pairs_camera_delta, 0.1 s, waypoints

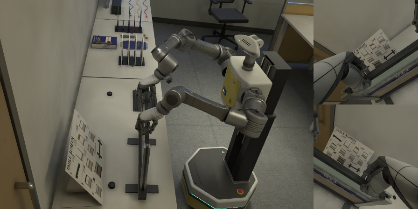R -55 -21 1589, -5 82 57, -100 -1 -7, 14, tips 16 35 133, 26 65 135, 7 65 135, -11 47 60. L -45 121 1411, -5 80 60, 100 1 7, 14, tips 16 -36 134, 25 -65 135, 7 -65 135, -11 -47 60. Base. Camera 1317, 9 -79 -61

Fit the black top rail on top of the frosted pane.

R: position x=+0 y=+1 z=+0 rotation rx=+0.1 ry=+0.3 rz=-0.5 grip=-13 thumb thumb_x=+0 thumb_y=+0 thumb_z=+0 index index_x=+0 index_y=+0 index_z=+0 middle middle_x=+0 middle_y=+0 middle_z=+0 ring ring_x=+0 ring_y=-1 ring_z=+0 | L: position x=-1 y=-1 z=+0 grip=-13 thumb thumb_x=+0 thumb_y=+0 thumb_z=+0 index index_x=+0 index_y=+0 index_z=+0 middle middle_x=+0 middle_y=+0 middle_z=+0 ring ring_x=+0 ring_y=+1 ring_z=+0 | base forward=+0 left=+0 turn_left=+0.0
